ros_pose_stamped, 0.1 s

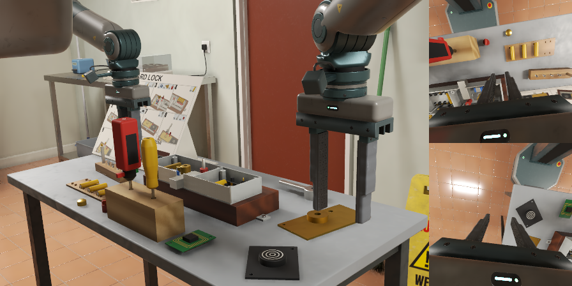R 376 -387 142, 0 1 -100, -1 100 1, 62. L 414 238 113, 1 0 -100, 0 100 0, 28. Base. Camera -209 -780 417, 64 73 -24, 74 -67 -5
right_pose: {position: {x: 0.3758, y: -0.3866, z: 0.1424}, orientation: {x: -0.004, y: 1.000, z: 0.004, w: 0.001}}
right_gripper: {position: 0.0616}
left_pose: {position: {x: 0.4145, y: 0.2383, z: 0.1135}, orientation: {x: -0.001, y: 1.000, z: 0.000, w: 0.003}}
left_gripper: {position: 0.0279}
base: {forward: 0.0000, left: 0.0000, turn_left: 0.000}

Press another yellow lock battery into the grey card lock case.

right_pose: {position: {x: 0.3757, y: -0.3863, z: 0.1425}, orientation: {x: -0.004, y: 1.000, z: 0.003, w: 0.001}}
left_pose: {position: {x: 0.3897, y: 0.3059, z: 0.0988}, orientation: {x: -0.001, y: 1.000, z: 0.002, w: 0.001}}
base: {forward: -0.0002, left: 0.0001, turn_left: 0.000}
